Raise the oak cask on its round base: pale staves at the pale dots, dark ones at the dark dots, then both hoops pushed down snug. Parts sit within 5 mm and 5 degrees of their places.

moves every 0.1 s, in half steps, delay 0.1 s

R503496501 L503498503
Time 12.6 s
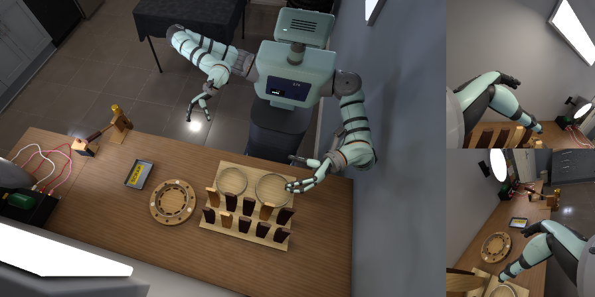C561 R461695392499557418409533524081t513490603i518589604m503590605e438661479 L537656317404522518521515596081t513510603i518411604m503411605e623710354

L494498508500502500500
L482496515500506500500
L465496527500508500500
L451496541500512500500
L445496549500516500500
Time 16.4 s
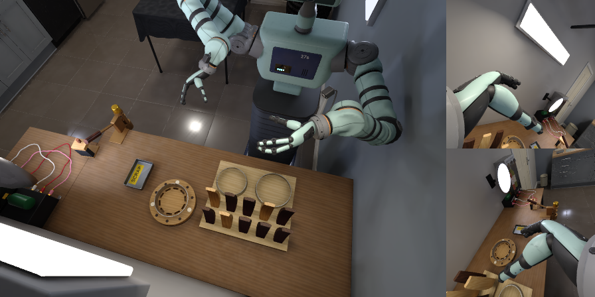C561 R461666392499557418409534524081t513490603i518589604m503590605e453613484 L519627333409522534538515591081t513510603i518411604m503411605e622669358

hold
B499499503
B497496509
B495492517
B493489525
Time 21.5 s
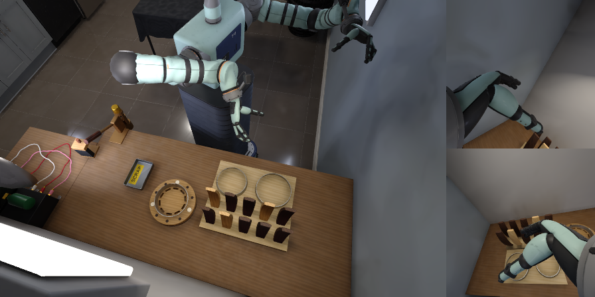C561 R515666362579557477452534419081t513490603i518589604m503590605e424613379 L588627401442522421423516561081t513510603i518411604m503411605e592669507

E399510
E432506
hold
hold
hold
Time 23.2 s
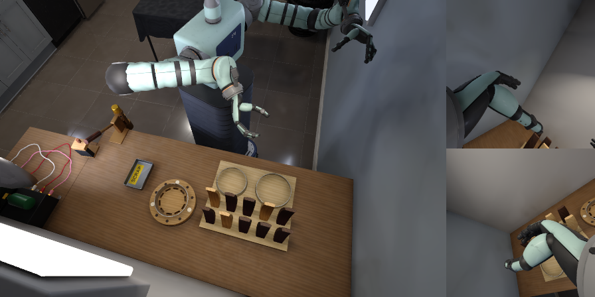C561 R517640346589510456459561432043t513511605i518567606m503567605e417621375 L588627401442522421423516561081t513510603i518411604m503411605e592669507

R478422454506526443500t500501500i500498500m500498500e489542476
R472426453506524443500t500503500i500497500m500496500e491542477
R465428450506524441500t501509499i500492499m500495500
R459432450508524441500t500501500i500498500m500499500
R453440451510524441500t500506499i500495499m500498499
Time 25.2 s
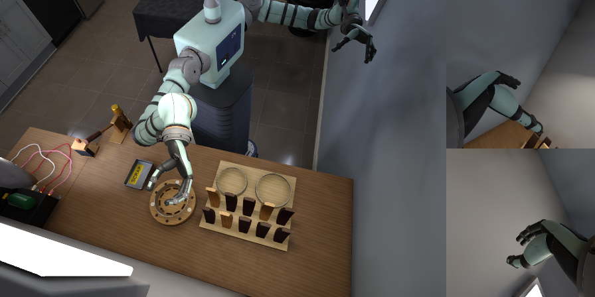C561 R457620286443496418577533445034t513516605i518563605m504563605e424666357 L587627401442522421423516561081t513510603i518411604m503411605e592669507

R474568467516530443500
R483574469517530445500
R490578473517532447500
R499582478517532447500
R511586483518534449500
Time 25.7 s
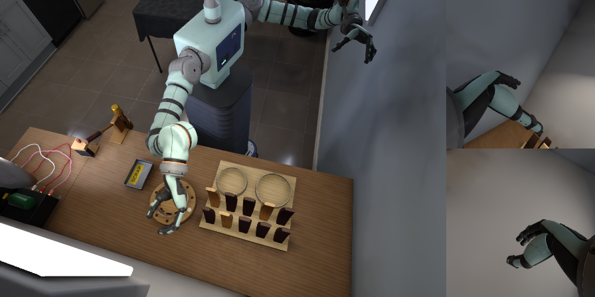C561 R452644277432543441567504426034t513516605i518563605m504563605e434676355 L587627401442522421423516561081t513510603i518411604m503411605e592669507

R520588488519534453500
R529588494519536457500
R536588498518536459500
R546588504517536464500
R552586511518536468500e561524507
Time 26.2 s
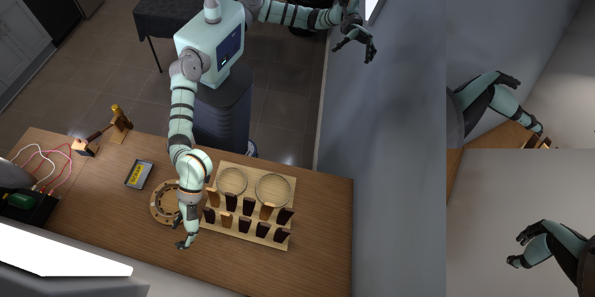C561 R462671276442577474538497407034t513516605i518563605m504563605e451685355 L588627401442522421423516561081t513510603i518411604m503411605e592669507

R559582518516536470500e561522509
R566578523515536474500
R573574527516536478500
R577568535515536483500
R580564540511534485500
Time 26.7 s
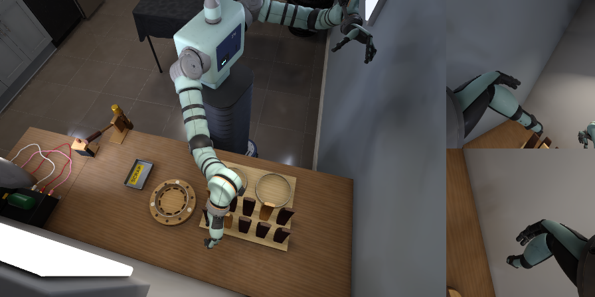C561 R481694283458590505503508400034t513516605i518563605m504563605e470691359 L588627401442522421423516561081t513510603i518411604m503411605e592669507

R583558546510532490500
R582550550509530494500
R576542549505528497500
R560528540503520497500
R541516530502512500500
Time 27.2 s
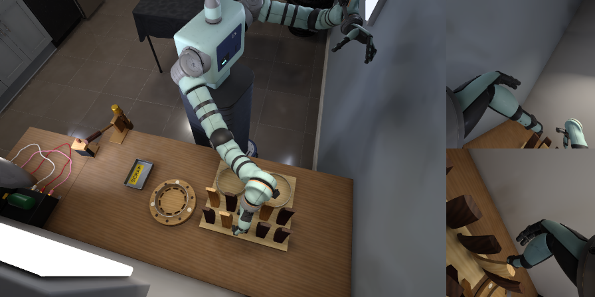C561 R503708295467592522477515404034t513516605i518563605m504563605e487692367 L588627401442522421423516561081t513510603i518411604m503411605e592669507

R518506519500506500500
R504500507
hold
R497496503500500500500
R497498503
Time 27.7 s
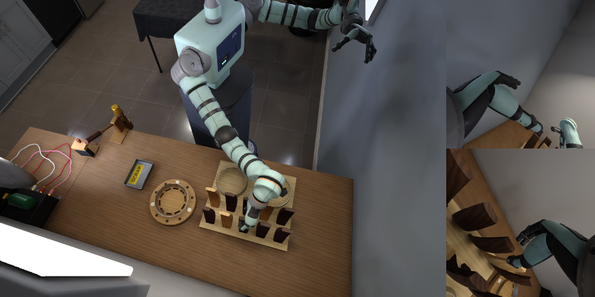C561 R506710297467592523475515404034t513516605i518563605m504563605e489692369 L587627401442522421423516561081t513510603i518411604m503411605e592669507

R499512504
R499528504t500502499i500498500m500498500
R499548504502502500500t500505499i500499500m500499500e485514499
R498562502506502499500t500509499i500496500m500498500
R496562501506500499500t500503500m500496500
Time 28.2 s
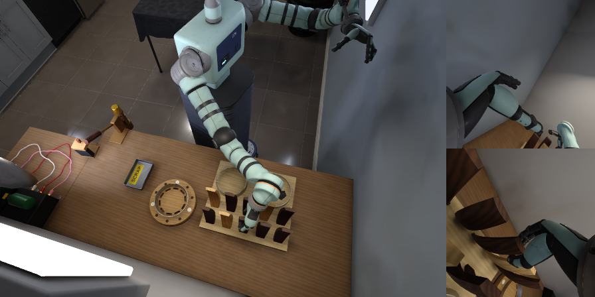C561 R506720297468591525474517405029t513520604i518561605m504562605e487695369 L588627401442522421423516561081t513510603i518411604m503411605e592669507

R496556501504500499500i500499500m500499500
R498540502503500497500t500504499i500497499m500497499
R499522504t500503500i500497500m500496500
R499508504
Ri500498501m500496501
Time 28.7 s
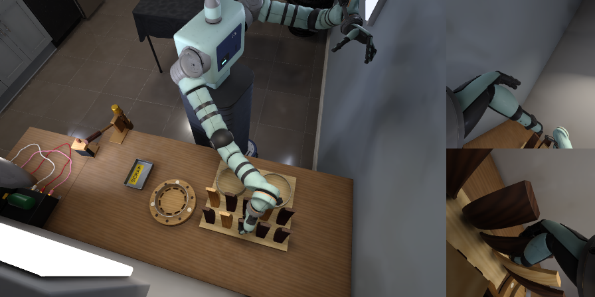C561 R506731297469591528474520405020t513524604i518557605m504557605e485698369 L588627401442522421423516561081t513510603i518411604m503411605e592669507

Rt500502501i500497501m500496501
Ri500496500m500495500
Rt500503500i500495500m500494500
Rt500499500i500494500m500494500
Ri500495500m500495500
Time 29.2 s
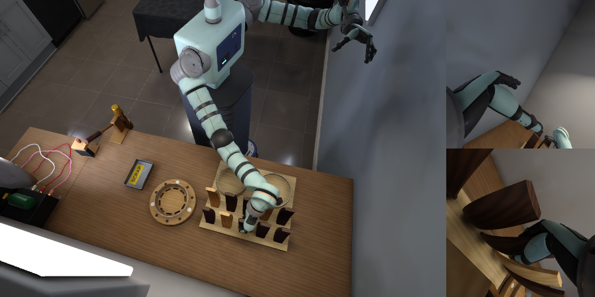C561 R506731297469591528474520405013t513525605i518551605m504550606e485698369 L588627401442522421423516561081t513510603i518411604m503411605e592669507

Ri500494500m500494500
Ri500494500m500499500
Ri500494500
Rt500505499i500498499m500498499
Rt501511497i500496497m500496498
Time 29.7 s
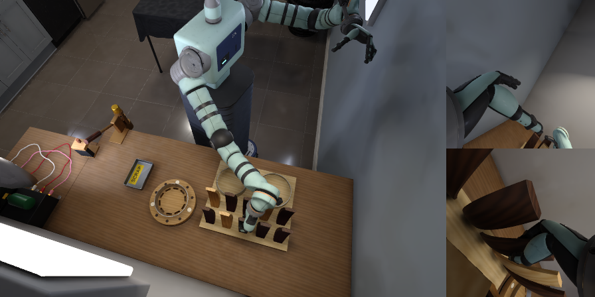C561 R506731297469591528474520405011t513522605i518545606m504547606e485698369 L588627401442522421423516561081t513510603i518411604m503411605e592669507

Rt501517495i499493496m500494497
Ri499492496
hold
hold
R499486504
R499476504
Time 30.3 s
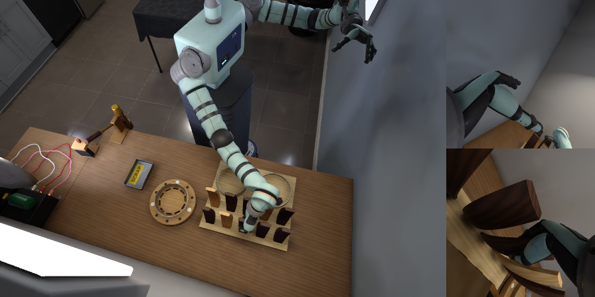C561 R506730297469591528474520405008t513525604i517546605m503546605e485698369 L588627401442522421423516561081t513510603i518411604m503411605e592669507

R498464502
R498454502
R501452504
R499460504
R499476504
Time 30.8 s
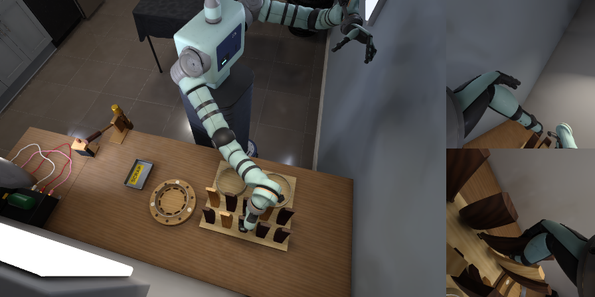C561 R505720297469591528474520405008t513525604i517546605m503546605e487694368 L588627401442522421423516561081t513510603i518411604m503411605e592669507

hold
hold
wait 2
R497494505
R497492507
hold
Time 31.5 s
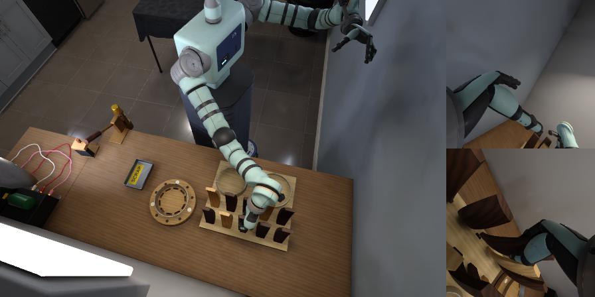C561 R505719297469591528474520405008t513525604i517546605m503546605e487694369 L588627401442522421423516561081t513510603i518411604m503411605e592669507

hold
R490480500500498500500
R478464494500494500500
R459460482500478500500
R439462474500462500500
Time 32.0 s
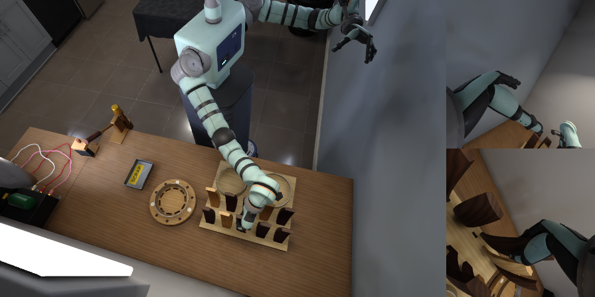C561 R501714295466591525482520404008t513525604i517546605m503546605e485694367 L588627401442522421423516561081t513510603i518411604m503411605e592669507

R428470479500450500500e429528483
R428482487500440500500
R428492497500436500500
R429500505500438500500
R429504513500438500500
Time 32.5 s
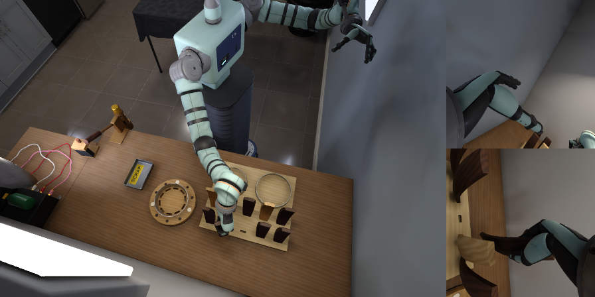C561 R481711291458591503536520409008t513525604i517546605m503546605e463705365 L587627401442522421423516561081t513510603i518411604m503411605e592669507

R430506517500438500500
R431504521500438500500e417524516
R429502523500438500500e423516514
R430496525500438500500
R432494527502438500500
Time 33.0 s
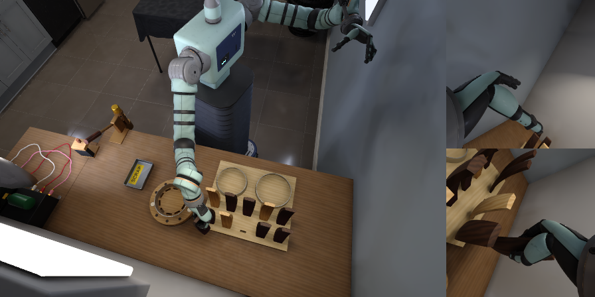C561 R462712295464591478582519446008t513525604i517546605m503546605e442712370 L587627401442522421423516561081t513510603i518411604m503411605e592669507

R434490526502436500500
R434488528502436500500
R434488528502438500500
R435490530500438500500e426472506
R435492530500438502500e412462511
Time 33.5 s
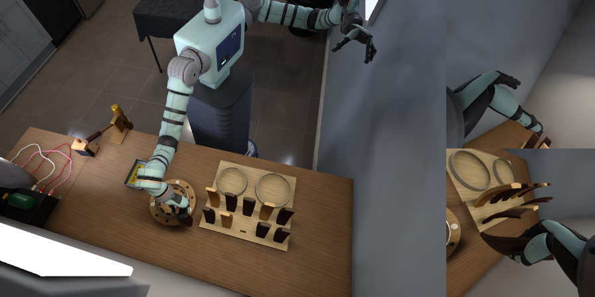C561 R444710301484591461598519503008t513525604i517546605m503546605e423708372 L588627401442522421423516561081t513510603i518411604m503411605e592669507

R435492530502436502500e413452513
R436496528502436500500e419444513
R436500526502438500500e425436514
R430506525502440500500e435432514
R423512525500446500500e446436516
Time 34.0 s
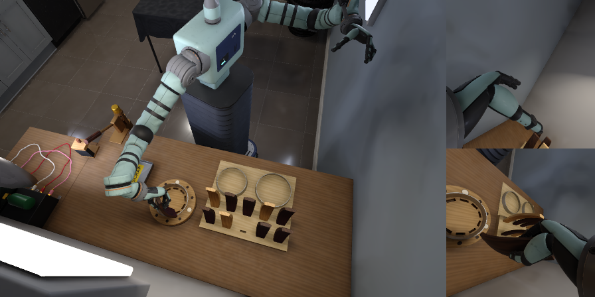C561 R426711308508591459579519558008t513525604i517546605m503546605e401692377 L587627401442522421423516561081t513510603i518411604m503411605e592669507

R423518523500464500500e459454517
R428522519500482500500e473476516
R444518516t500514496m501494498
R462512512
R481506506
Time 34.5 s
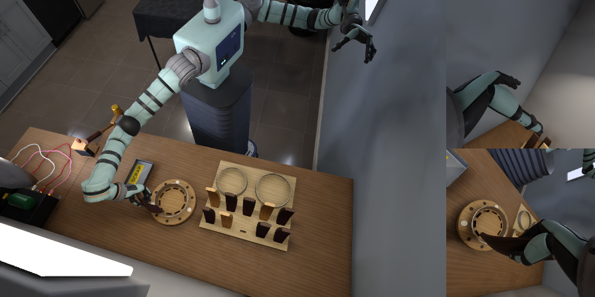C561 R409717312516591462567518572008t513525604i517546605m504546606e394686381 L587627401442522421423516561081t513510603i518411604m503411605e592669507

hold
hold
hold
hold
hold
R504498507
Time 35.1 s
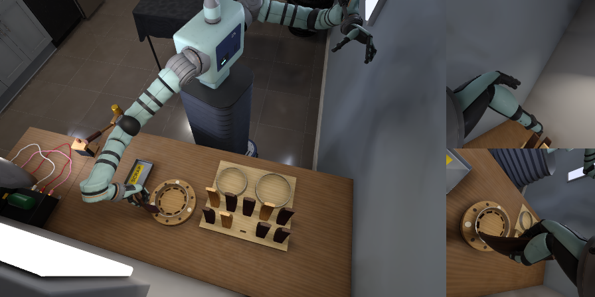C561 R409717312515591462567519572008t513525604i517546605m504546606e394686381 L587627401442522421423516561081t513510603i518411604m503411605e592669507

R508500510
R509502512
R509506512
R508512509
R505518505
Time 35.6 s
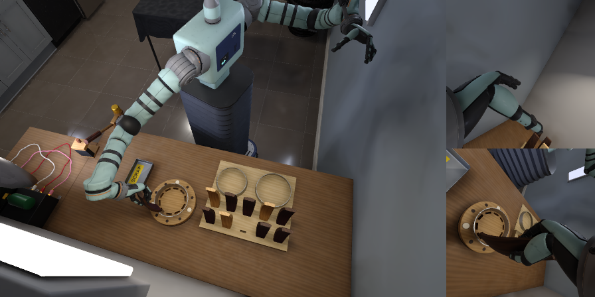C561 R411719314515591462567519571008t513525604i517546605m504545606e394689383 L587627401442522421423516561081t513510603i518411604m503411605e592669507

R501518506
R499514504
R499510504
R501506504
R501504504
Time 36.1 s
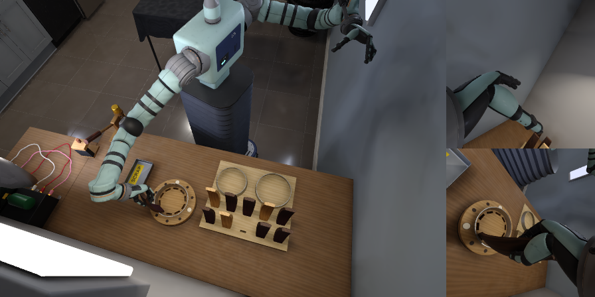C561 R411724315515591462567519571008t513525604i517546605m504545606e395692383 L587627401442522421423516561081t513510603i518411604m503411605e592669507

R499502504
R498502502
R498502502
hold
hold
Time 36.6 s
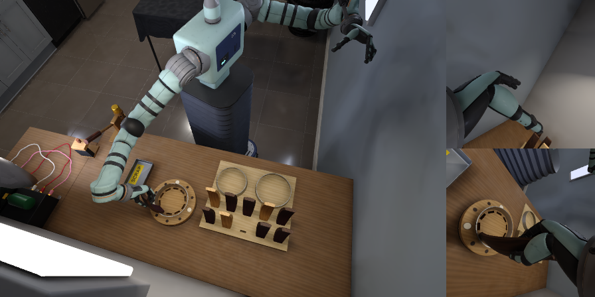C561 R411726314515591462567519572008t513525604i517546605m504546606e395693383 L587627401442522421423516561081t513510603i518411604m503411605e592669507

hold
R501502504
R501510504
R499512504
R499512504
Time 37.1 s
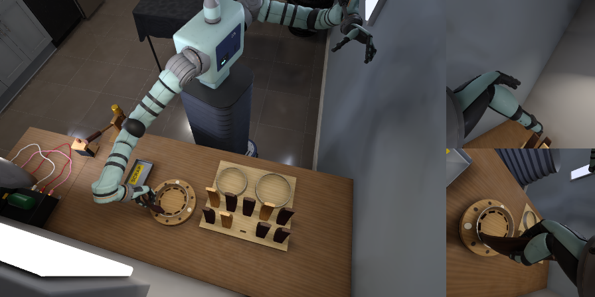C561 R411728315515591462567519572008t513525604i517546605m504546606e396695383 L587627401442522421423516561081t513510603i518411604m503411605e592669507

R499506504
R498502502t500511497i500494498m500495497
Rt500504499i500498499m500498499
R501496504t500499500i500501500m500501500
Rt500499500i500502500m500502500
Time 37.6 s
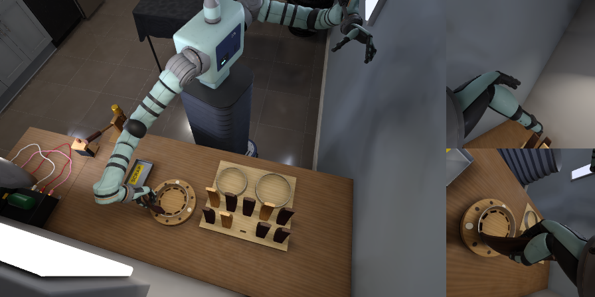C561 R411730315515591462567519571010t513524605i518547605m504546606e396696383 L588627401442522421423516561081t513510603i518411604m503411605e592669507

Rt500498500i500502500m500502500
Rt500498500i500503500m500503500
Rt500495500i500507500m500507500
Rt500492500i500512500m500513500
Rt500494500
Rt500497500
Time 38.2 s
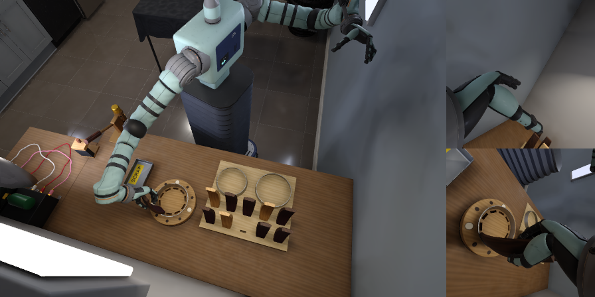C561 R412730315515591462567519571029t513516605i518558605m504558606e396696384 L587627401442522421423516561081t513510603i518411604m503411605e592669507

Rt500501500
Rt500502500
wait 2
R501474504t500499500i500502500m499502500
R501450506
R504428507
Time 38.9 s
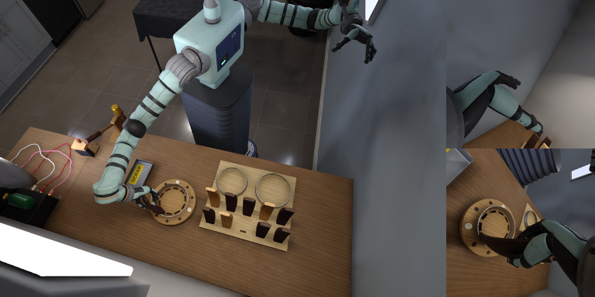C561 R412726315515591462567519571032t513517605i518561605m504562606e394693384 L587627401442522421423516561081t513510603i518411604m503411605e592669507

R506414507
R516428507
R531450502500506500500
R554466495502526502500
R574474492507550503500
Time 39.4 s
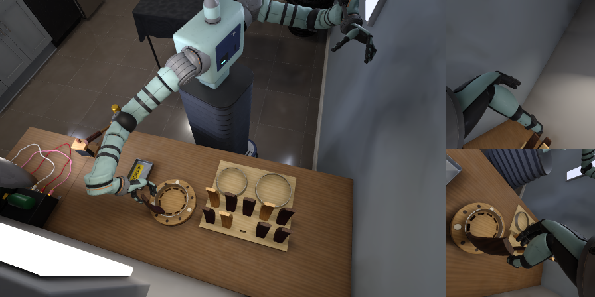C561 R417709315513591461571519568033t513517605i518562605m503563606e391683383 L587627401442522421423516561081t513510603i518411604m503411605e592669507

R576478492509566502500
R572480493509576502500e507508494
R568482492511580502500e509502492
R568484492510580500500
R567484490509580496500
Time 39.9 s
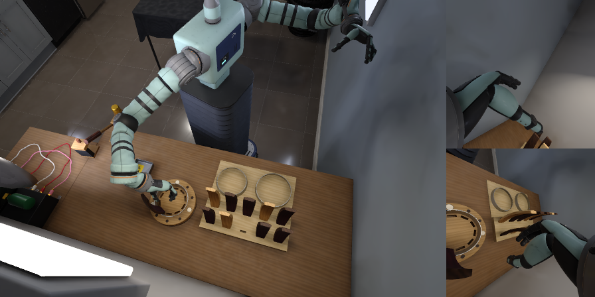C561 R437705312485595471598519511033t513516605i518562605m503563606e393683381 L588627401442522421423516561081t513510603i518411604m503411605e592669507

R567484488509580494500
R566486486509580494500
R564490484509580494500
R564492484509580492500e529446465
R564494482506580491500
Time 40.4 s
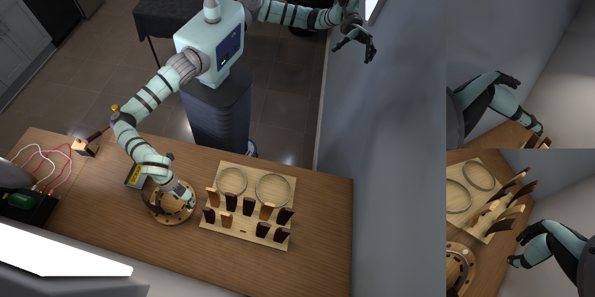C561 R455702309476597497579518441033t513516605i518562605m503563606e398669372 L587627401442522421423516561081t513510603i518411604m503411605e592669507

R564500482504580489500
R560502485502576489500
R547502490500562490500
R534500495500548492500e546434484
R525498495500542492500e535480482
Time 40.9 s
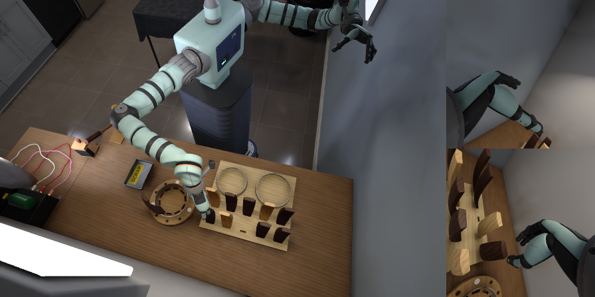C561 R471704305488598513527516405033t513516605i518562605m503563606e411648365 L588627401442522421423516561081t513510603i518411604m503411605e592669507

R525498495498542492500
R540508494498550492500
R557514490498560492500
R560518493499546494500
R549520500497524497500
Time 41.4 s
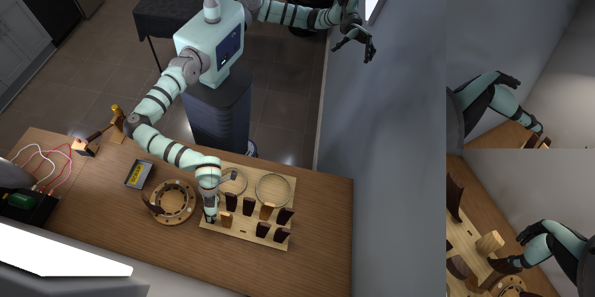C561 R483707302502599516482516403033t513516605i518562605m503563606e424663357 L587627401442522421423516561081t513510603i518411604m503411605e592669507

R525512503498510498500
R505500505
R497494505
hold
hold
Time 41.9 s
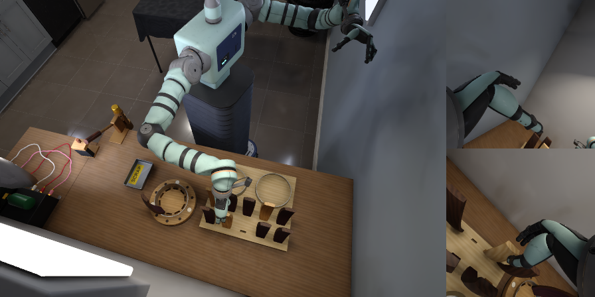C561 R488709302504599515475515404033t513516605i518562605m503563606e427665356 L587627401442522421423516561081t513510603i518411604m503411605e592669507

hold
hold
R502496502
hold
hold
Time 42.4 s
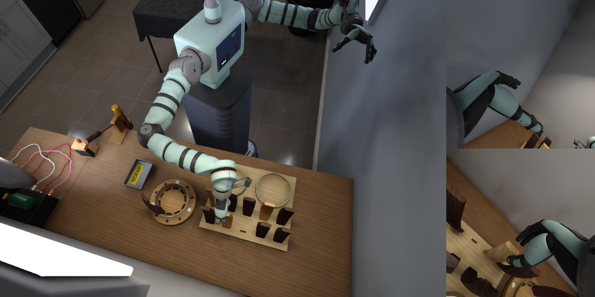C561 R489710302504599515475516404033t513516605i518562605m503563606e427666356 L588627401442522421423516561081t513510603i518411604m503411605e592669507

hold
R497512505
R497530507500502500500t500502500i500498500m500497500
R499548506t500505499m500498499
R498562502503500497500t500503500m500497500
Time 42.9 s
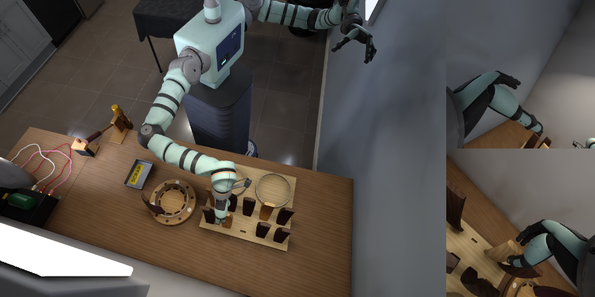C561 R488715302504599515474516405032t513517605i518561605m503562606e427669356 L587627401442522421423516561081t513510603i518411604m503411605e592669507

R498562502505500497500
R498554502504500499500t500505499i500497499m500498499
R498538500502500500500t500504500i500496500m500496500
R498522502502500500500t500504500m500495500
R499508504t500503501i500497501
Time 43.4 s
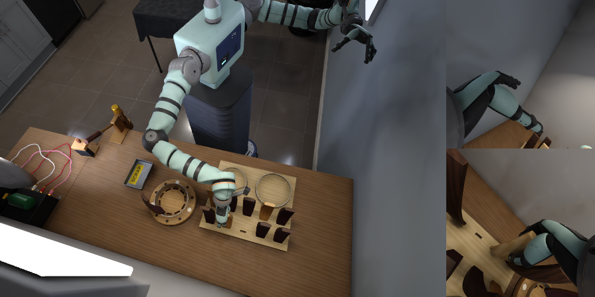C561 R488730302505598519474520405022t513523604i518558605m503558605e428675356 L587627401442522421423516561081t513510603i518411604m503411605e592669507

Rt500503500i500496500m500495500
Rt500504500i500495500m500495500
Rt500505500i500495500m500495500
Ri500495500m500495500
Rt500499500i500495500m500495500
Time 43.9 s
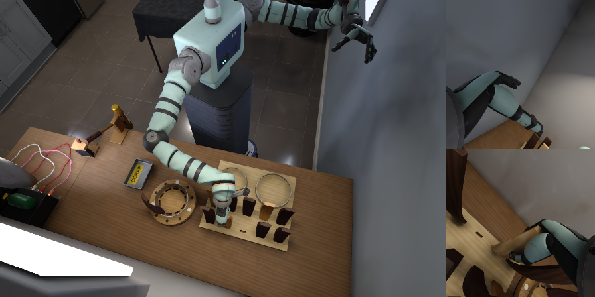C561 R488730302505598519474520405012t513527605i518552605m503551605e428676356 L588627401442522421423516561081t513510603i518411604m503411605e592669507

Ri500495500m500499500
Ri500494500
Rt500505499i500499499m501498499
Rt501512497i500497498m501496498
Rt501517495i499494497m501494498
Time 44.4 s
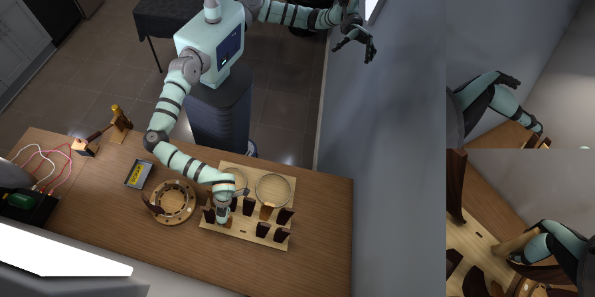C561 R488730302505598519474520405011t513525605i518548606m503548605e428676356 L587627401442522421423516561081t513510603i518411604m503411605e592669507

Rt501516495i499492497
Ri499491497
Rm500494497
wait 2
R498488502
R498476502
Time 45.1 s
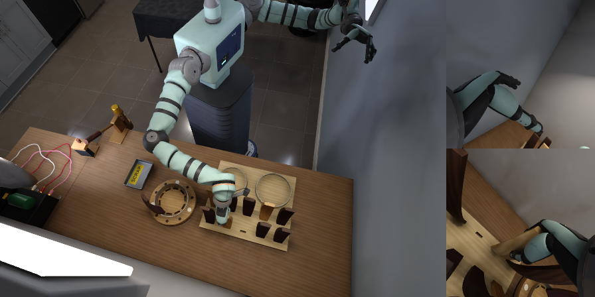C561 R488730302505598519474520405008t513527605i517548605m504548605e428675356 L588627401442522421423516561081t513510603i518411604m503411605e592669507

R501462504
R499452504
R499454504
R499462504
R498478502
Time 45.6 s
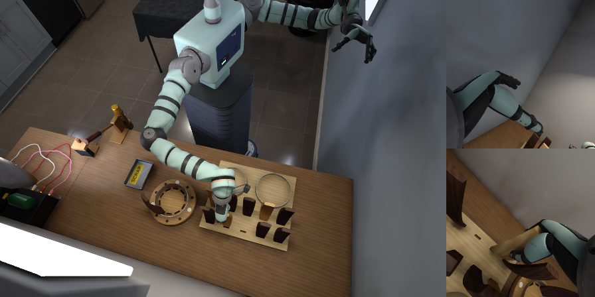C561 R488720302505598519474520405008t513527605i517548605m504548605e427670356 L588627401442522421423516561081t513510603i518411604m503411605e592669507

hold
R501496504
hold
R498492502
R490480500
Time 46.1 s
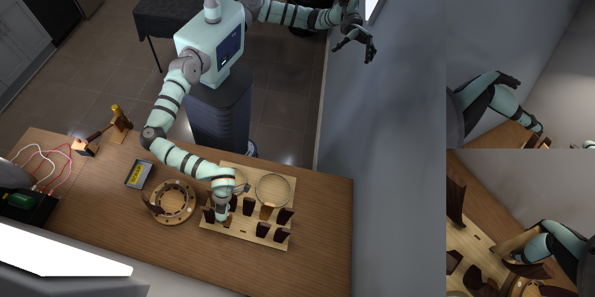C561 R488719302505598519474520405008t513527605i517548605m504548605e428670356 L588627401442522421423516561081t513510603i518411604m503411605e592669507

R478466494500494500500
R454460485500480500500
R430462480500466500500
R417468485498452498500e435454530
R415478494498444498500
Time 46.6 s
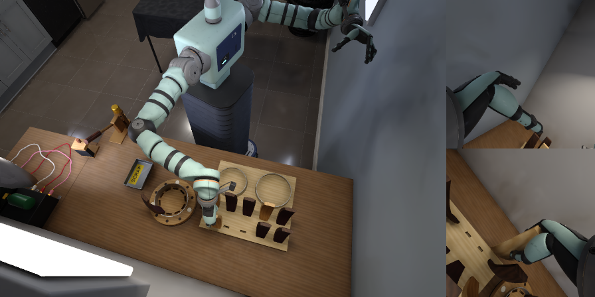C561 R474711297501598520499520402008t513527605i517548605m504548605e416660361 L588627401442522422423516561081t513510603i518411604m503411605e592669507

R421488505498444500500e442478535
R427496512498446500500e444526533
R422502519500444500500
R420502527500442500500
R421500539498440500500
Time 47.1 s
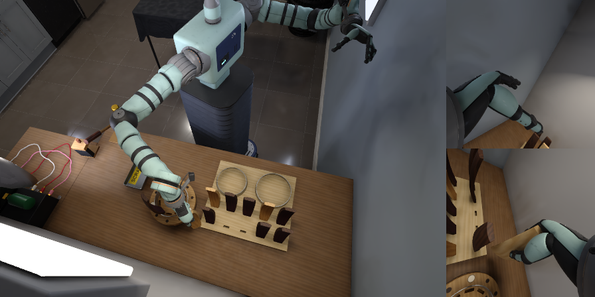C561 R452711300492598516550518415008t513527605i517548605m504548605e399666371 L588627401442522421423516561081t513510603i518411604m503411605e592669507

R425500549498440502500
R432498555498440502500
R440498562500438500500
R442498564502438500500
R446498565502438500500
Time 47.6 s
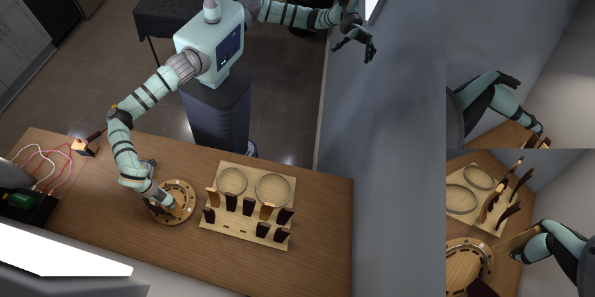C561 R433711314485599507588516456008t513527605i517548605m504548605e388677384 L587627401442522421423516561081t513510603i518411604m503411605e592669507

R446500563500436502500
R443504559500436502500
R436508553502442500500
R430512544504450499500
R429514521502466502500
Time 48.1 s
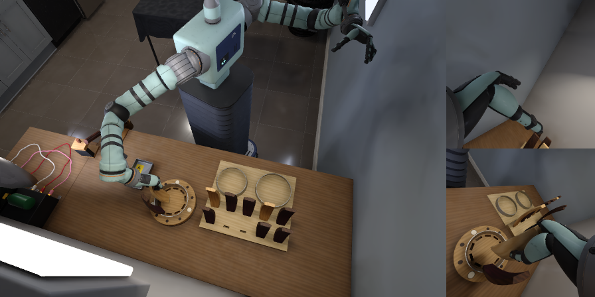C561 R415713328485599498598516509008t513527605i517548605m504548605e382679393 L587627401442522421423516561081t513510603i518411604m503411605e592669507

R432516496502482502500
R446514485
R464510483
R481506490
hold
